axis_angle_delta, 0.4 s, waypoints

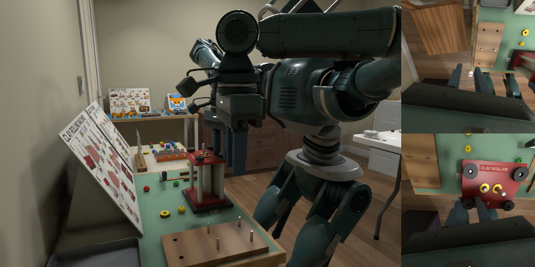R 372 106 162, 0 0 -100, 29 -96 0, 33. L 454 371 227, 0 0 -100, -17 -99 0, 29. Base. Camera 633 746 372, -29 -93 -22, -95 30 -1

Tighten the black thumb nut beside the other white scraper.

right position: 0.0 0.0 -0.1; rotation: 0.01 0.00 1.00 54.6
base: 0.0 0.0 0.0
